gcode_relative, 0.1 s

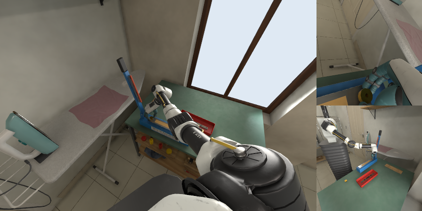R 543 -294 97, 0 1 -100, 27 96 1, 21, tips 15 27 125, 23 64 125, 6 63 126, -10 40 66, -21 39 60. Base. Head -33 46. Camera 60 -47 793, 58 -37 -72, -54 -84 0

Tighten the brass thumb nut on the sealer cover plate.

G91 G1 X0.7 Y-0.2 Z-0.3 A-0.2 B-0.4 C-1.5 S5.2
M100 (thumb) -1.0 -2.8 1.7
